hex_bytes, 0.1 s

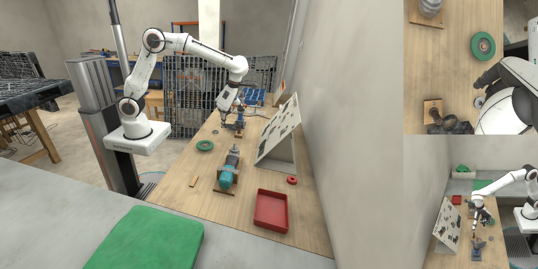R 171 450 986, 32 84 44, -76 50 -41, 99, tips 21 -15 175, 21 147 177, 9 62 105, -14 57 93, -30 55 84. Base. Camera 590, -1 50 87, 100 2 0

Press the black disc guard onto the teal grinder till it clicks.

7C97E98447CB84C8D5478800800800800800800800800800800800800800800800800800800
